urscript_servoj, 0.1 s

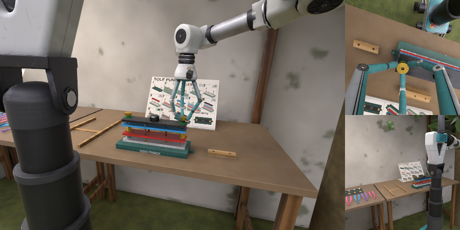R joints 39 83 -59 126 -107 77 158, 311 -325 149, 0 0 -100, 43 90 0, 25, tips 0 -19 198, 16 10 199, -16 10 199. Torso joints 487. Base. Camera -338 -275 351, 96 -1 -29, 0 -100 4
servoj([0.6792, 1.4473, -1.0281, 2.1960, -1.8646, 1.3510, 2.7637])
rq_move(219)
set_thumb([0.000, -0.019, 0.198])
set_index([0.016, 0.010, 0.199])
set_middle([-0.016, 0.010, 0.199])
set_torso([0.487])
set_base([0.000, 0.000, 0.0000])

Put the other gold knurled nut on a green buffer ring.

servoj([0.6800, 1.4439, -1.0277, 2.1969, -1.8669, 1.3560, 2.7777])
rq_move(240)
set_thumb([0.000, -0.007, 0.195])
set_index([-0.006, 0.000, 0.191])
set_middle([0.006, 0.001, 0.191])
